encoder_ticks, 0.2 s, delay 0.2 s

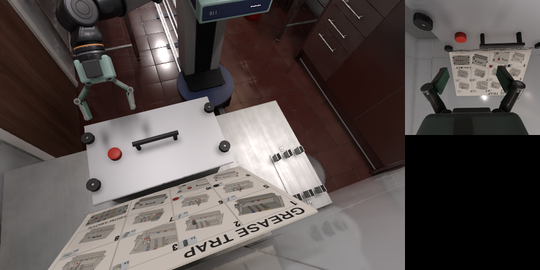R joints 53 98 101 101 40 -69 122, 618 -524 305, 76 -1 -65, 1 100 0, 96. Torso joints 589. Camera 931 -418 767, -38 19 -91, 32 95 6
2650,3168,101,101,2507,1267,3440,96,589

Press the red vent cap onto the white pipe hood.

2651,3173,99,99,2508,1262,3442,96,589
